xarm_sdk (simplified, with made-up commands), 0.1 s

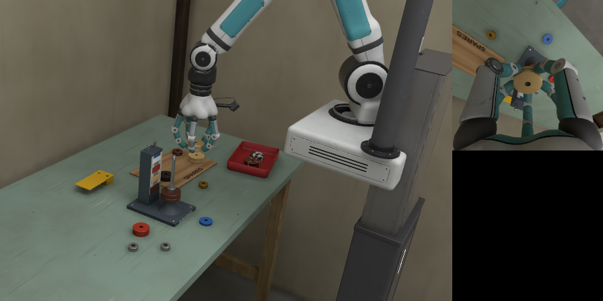R 428 207 212, 0 0 -100, 24 97 0, 47, tips 0 -31 146, 30 -10 146, 18 26 146, -19 26 146, -29 -10 146. Camera -269 1315 789, 43 -80 -41, -85 -52 12
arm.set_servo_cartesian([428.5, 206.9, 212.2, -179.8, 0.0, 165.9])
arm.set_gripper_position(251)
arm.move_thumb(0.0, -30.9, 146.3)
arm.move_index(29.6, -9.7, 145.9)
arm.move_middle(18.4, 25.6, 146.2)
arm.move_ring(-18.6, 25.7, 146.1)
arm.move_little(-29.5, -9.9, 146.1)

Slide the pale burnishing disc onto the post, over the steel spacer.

arm.set_servo_cartesian([449.5, 244.6, 213.9, -179.9, -0.1, 166.2])
arm.set_gripper_position(172)
arm.move_thumb(0.0, -24.6, 144.1)
arm.move_index(21.5, -6.9, 143.0)
arm.move_middle(12.9, 17.9, 143.0)
arm.move_ring(-13.1, 18.5, 143.1)
arm.move_little(-20.8, -6.9, 143.0)
